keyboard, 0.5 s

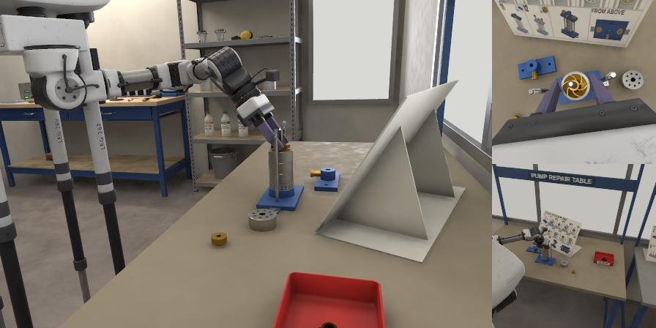R 73 182 839, 55 82 -17, -28 -1 -96, 56. Base. Camera 322, -1 26 96, 100 5 0

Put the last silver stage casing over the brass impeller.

> a55 r32 s2 z16
